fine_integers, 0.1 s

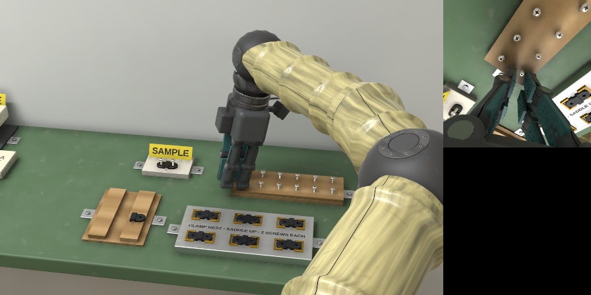R 913 26 839, -11 13 -98, -79 -62 0, 14. Camera -6 -358 1533, 77 34 -54, 41 -91 0
91275,2575,83899,-27495,13400,2416,1417

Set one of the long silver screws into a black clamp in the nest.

91279,2554,83958,-27486,13405,2411,621
